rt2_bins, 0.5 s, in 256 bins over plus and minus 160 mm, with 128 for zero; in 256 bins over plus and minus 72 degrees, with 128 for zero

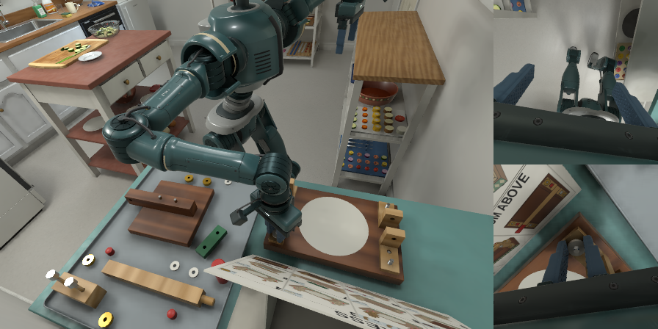R 388 -453 69, 1 0 -100, -96 27 -1, 23. L 313 163 286, 0 0 -100, 0 -100 0, 110. Base. Camera 544 -719 613, -45 55 -70, 83 55 -10

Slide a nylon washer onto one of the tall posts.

0 128 128 124 128 128 128 255 128 128 128 128 128 128 0 128 128 128
